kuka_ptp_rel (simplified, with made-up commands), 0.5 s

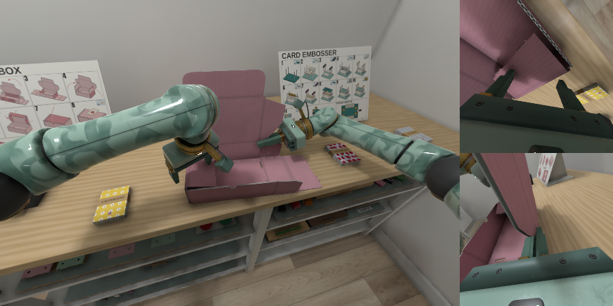R joints 78 57 -67 76 -52 77 -107, 608 -235 68, 13 95 -28, 99 -15 -4, 2. L joints 103 6 -80 94 116 -131 -26, 546 -13 77, 30 10 -95, -40 92 -3, 87. Torso joints 171. Base. Head -16 42. Camera 227 -23 408, 71 -20 -67, -28 -96 0

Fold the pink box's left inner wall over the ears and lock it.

R: GRIP(0.0)
L: PTP_REL {A1 -11.86, A2 2.16, A3 9.96, A4 3.22, A5 -16.80, A6 4.41, A7 -35.74}
L: GRIP(58.6)
